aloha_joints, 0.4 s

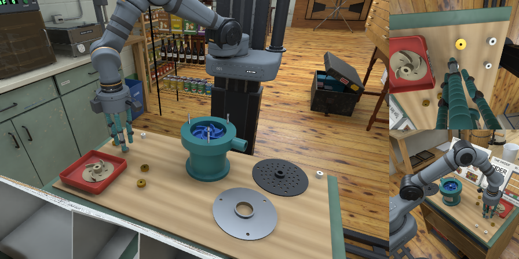R joints -1 37 52 91 -11 43 6, 553 -243 870, 0 0 -100, -80 -61 0, 38. Torso joints 806. Base. Camera 1078 255 1334, -78 -34 -52, -38 92 -2
[-0.021, 0.653, 0.916, 1.585, -0.195, 0.743, 0.098, 0.29, 0.806, 0.000, 0.000, 0.000]

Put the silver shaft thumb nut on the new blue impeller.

[-0.025, 0.656, 0.980, 1.572, -0.178, 0.682, 0.115, 0.29, 0.806, 0.000, 0.000, 0.000]
